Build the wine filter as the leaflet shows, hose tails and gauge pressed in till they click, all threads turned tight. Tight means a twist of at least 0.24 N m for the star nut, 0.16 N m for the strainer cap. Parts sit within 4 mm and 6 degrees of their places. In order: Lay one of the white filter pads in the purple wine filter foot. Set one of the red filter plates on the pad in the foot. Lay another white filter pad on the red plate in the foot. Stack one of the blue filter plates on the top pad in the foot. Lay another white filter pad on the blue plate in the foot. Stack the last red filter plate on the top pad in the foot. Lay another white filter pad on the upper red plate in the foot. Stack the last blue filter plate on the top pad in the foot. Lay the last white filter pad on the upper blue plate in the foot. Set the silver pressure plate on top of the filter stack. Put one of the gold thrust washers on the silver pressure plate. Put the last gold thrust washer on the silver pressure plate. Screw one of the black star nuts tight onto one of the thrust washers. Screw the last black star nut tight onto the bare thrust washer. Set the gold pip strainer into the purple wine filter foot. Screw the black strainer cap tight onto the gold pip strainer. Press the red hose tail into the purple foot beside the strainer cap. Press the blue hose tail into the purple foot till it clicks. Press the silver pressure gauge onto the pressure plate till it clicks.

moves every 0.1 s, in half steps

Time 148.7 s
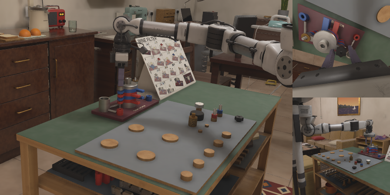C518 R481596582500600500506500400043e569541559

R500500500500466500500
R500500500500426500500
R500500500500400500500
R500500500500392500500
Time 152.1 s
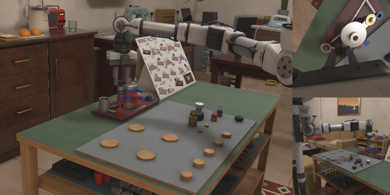C518 R481596582500600500594500533032e569541559

R500500500500608500500
R500500500500610500500
R500500500500610500500
R501500502500610500500
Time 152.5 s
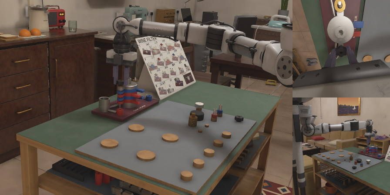C518 R481596582500600500592500460032e569541559

R501500502500610500500
R501500502500610500500
R500500500500608500500
R500500500501606502500e504508503
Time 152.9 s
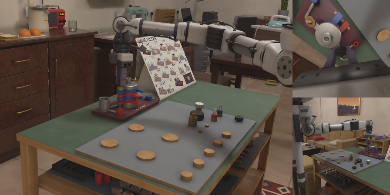C518 R481596582500600500540500408032e569540559

R500500500501576502500
R501500502500536500500
hold
hold
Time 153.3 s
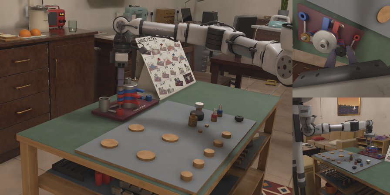C518 R481596582500600500507500400032e569542559

R500500500500500500510
hold
hold
hold
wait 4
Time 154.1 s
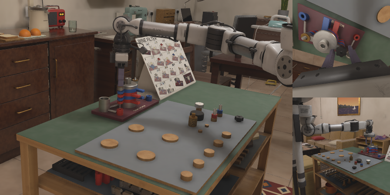C518 R481596582500600500507500400042e569542559

R502488499
R504472500500498500504
R515446499500490500500
R532434496500478500500
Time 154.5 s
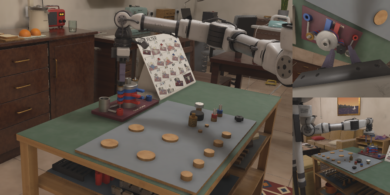C518 R483589582500600500511500401042e570539560

R564448493500454500500
R596480489500432500500
R623510488500416500500
R634524487499408498500
